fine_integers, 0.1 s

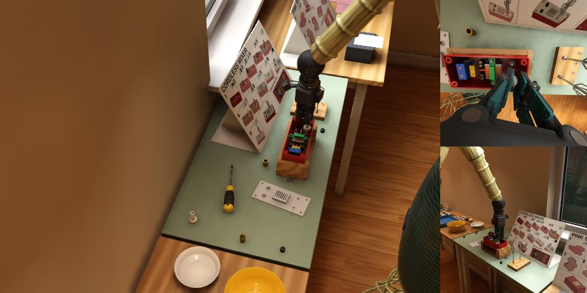R 593 -359 145, 0 0 -100, -12 -99 0, 11. Base. Camera 286 888 1393, 31 -60 -74, -91 -42 -4
59269,-35857,14498,31311,-1941,29,1142,0,0,0

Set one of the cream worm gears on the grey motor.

59469,-35775,14065,31304,-2076,26,771,7,1,4
